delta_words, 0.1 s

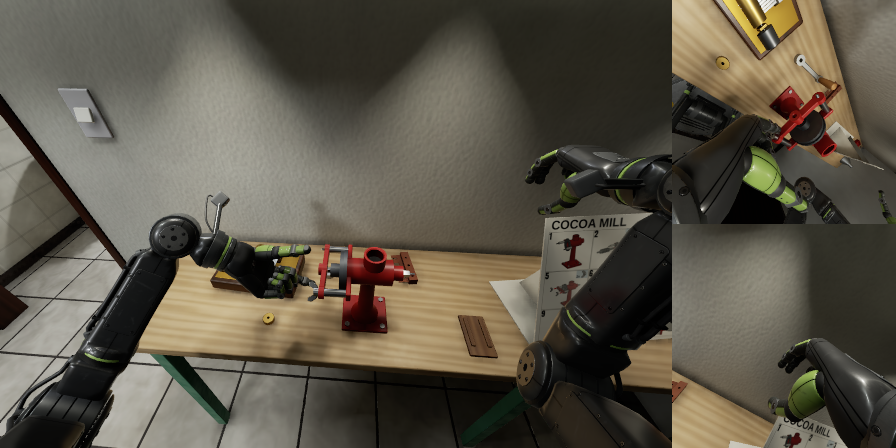R 365 257 397, 3 88 47, 6 -47 88, 46, tips 15 16 124, 24 77 126, 6 77 125, -10 40 66, -21 39 60. L -53 379 326, 100 0 -7, -2 -99 -16, 73, tips 15 13 123, 16 -108 123, 6 -43 74, -10 -40 66, -22 -39 59. Base. Head 4 40. Camera 606, 0 64 77, 100 0 0

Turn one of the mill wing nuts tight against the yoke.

R right 0t500499500i500500500m500500500r500500500l500500499 L left 1 up 10 near 10 tipaway 0 close 1i499502501m500500499l500500500 B500500500
